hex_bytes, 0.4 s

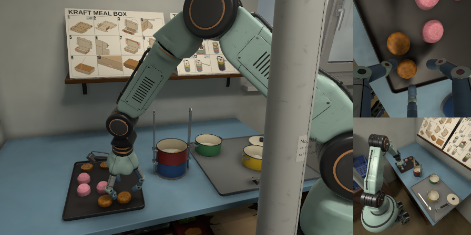R -158 496 634, -9 99 14, 46 -9 88, 60, tips 0 -38 146, 32 19 146, -33 19 147. Base. Camera 545, 1 37 93, 100 -3 0

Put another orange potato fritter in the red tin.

7E07EC8D8800800800945800800800800800800800800800800800800
